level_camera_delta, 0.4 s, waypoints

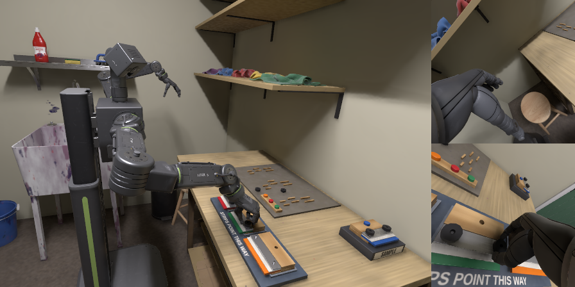R 142 503 678, 1 100 0, 100 -1 -7, 16, tips 12 20 104, 13 60 105, 5 38 58, -8 35 52, -18 34 47. L -277 187 1529, 0 100 0, -92 0 -40, 81, tips 13 10 103, 18 -89 104, 3 -90 105, -11 -90 102, -24 -88 86. Base. Camera 559, 2 31 95, 100 -6 0

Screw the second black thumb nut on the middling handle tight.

R500500500500500500485t488510500i512489500m500500500r500500500l500500500 L500500500
